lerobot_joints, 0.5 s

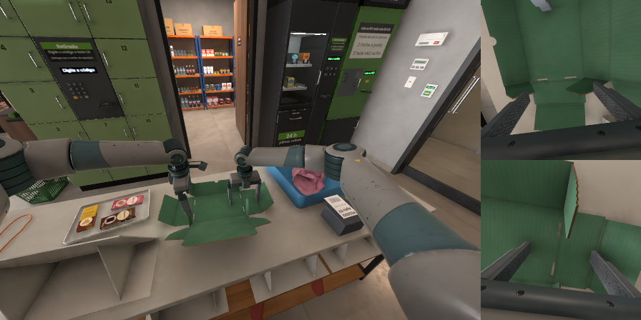R joints 85 24 -101 80 87 -76 -124, 678 -128 15, 1 0 -100, 3 -100 0, 120. L joints 98 28 -108 99 87 -73 -16, 646 119 106, 15 1 -99, -99 -4 -15, 128. Torso joints 702. Base. Camera 137 -15 626, 82 -14 -56, -17 -99 0
{"right_j1.pos": 85.0, "right_j2.pos": 24.1, "right_j3.pos": -101.3, "right_j4.pos": 80.5, "right_j5.pos": 87.3, "right_j6.pos": -75.9, "right_j7.pos": -124.3, "right_grip.pos": 94, "left_j1.pos": 98.3, "left_j2.pos": 27.7, "left_j3.pos": -107.9, "left_j4.pos": 98.7, "left_j5.pos": 86.8, "left_j6.pos": -72.6, "left_j7.pos": -16.1, "left_grip.pos": 100, "t1.pos": 701.5, "forward.pos": 0.0, "left.pos": 0.0, "turn_left.pos": 0.0}

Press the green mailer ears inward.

{"right_j1.pos": 83.9, "right_j2.pos": 23.9, "right_j3.pos": -101.8, "right_j4.pos": 79.8, "right_j5.pos": 87.1, "right_j6.pos": -75.1, "right_j7.pos": -125.5, "right_grip.pos": 94, "left_j1.pos": 95.9, "left_j2.pos": 24.6, "left_j3.pos": -107.5, "left_j4.pos": 86.8, "left_j5.pos": 87.3, "left_j6.pos": -71.3, "left_j7.pos": -24.5, "left_grip.pos": 100, "t1.pos": 698.6, "forward.pos": 0.1, "left.pos": 0.0, "turn_left.pos": 0.0}
